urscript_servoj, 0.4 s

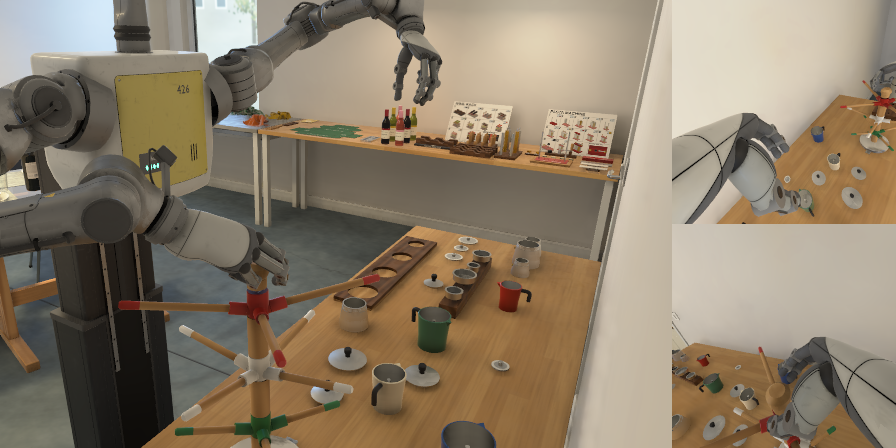R joints 19 75 -20 127 -99 45 -126, 463 -175 397, -9 66 -74, 99 12 -2, 59, tips 12 13 134, 26 88 136, 7 88 135, -11 43 70. L joints 86 116 -65 125 127 -60 10, 462 395 596, -11 -23 -97, -91 42 0, 57, tips 13 -14 134, 25 -87 135, 7 -87 135, -11 -44 72. Torso joints 902. Base. Camera 905 -744 727, -45 83 -34, 87 48 2
servoj([0.3343, 1.3029, -0.3406, 2.2252, -1.7358, 0.7824, -2.1911]) # right
rq_move(111) # right
set_thumb([0.012, 0.013, 0.134]) # right
set_index([0.026, 0.088, 0.136]) # right
set_middle([0.007, 0.088, 0.135]) # right
set_ring([-0.011, 0.043, 0.070]) # right
servoj([1.4979, 2.0209, -1.1266, 2.1771, 2.2195, -1.0447, 0.1715]) # left
rq_move(114) # left
set_thumb([0.013, -0.014, 0.134]) # left
set_index([0.025, -0.087, 0.135]) # left
set_middle([0.007, -0.087, 0.135]) # left
set_ring([-0.011, -0.044, 0.072]) # left
set_torso([0.902])
set_base([0.000, 0.000, 0.0000])

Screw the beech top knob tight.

servoj([0.3284, 1.3423, -0.3058, 2.2141, -1.6621, 0.7810, -2.2285]) # right
set_thumb([0.012, 0.014, 0.134]) # right
set_ring([-0.011, 0.043, 0.071]) # right
servoj([1.5010, 1.9818, -1.1293, 2.1130, 2.3011, -1.1038, 0.1398]) # left
